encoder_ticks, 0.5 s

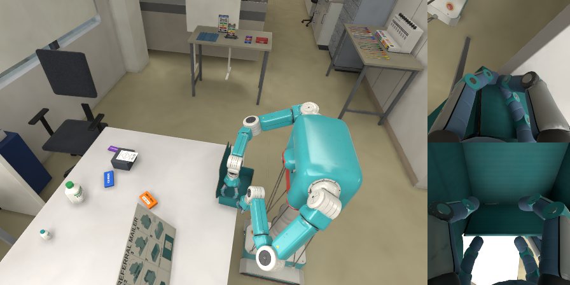R joints 73 7 -72 78 71 -80 -48, 401 92 973, 2 17 -99, -65 75 12, 67, tips 0 -40 123, 40 0 123, 0 40 123, -40 0 123. L joints 29 38 -57 127 34 -92 -20, 324 141 907, 23 -13 -96, 11 99 -10, 10, tips 0 5 119, 8 0 123, 0 -18 126, -9 0 122. Torso joints 568. Base. Camera 379 832 2097, 12 -69 -71, -98 -19 2
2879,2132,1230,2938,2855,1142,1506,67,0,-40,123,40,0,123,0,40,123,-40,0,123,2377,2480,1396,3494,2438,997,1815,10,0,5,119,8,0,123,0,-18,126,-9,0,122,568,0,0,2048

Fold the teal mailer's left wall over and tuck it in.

2871,2129,1223,2931,2846,1154,1498,67,0,-40,123,40,0,123,0,41,123,-41,0,123,2378,2481,1395,3494,2438,997,1815,1,0,4,119,4,0,122,0,-5,120,-5,0,121,567,0,0,2048
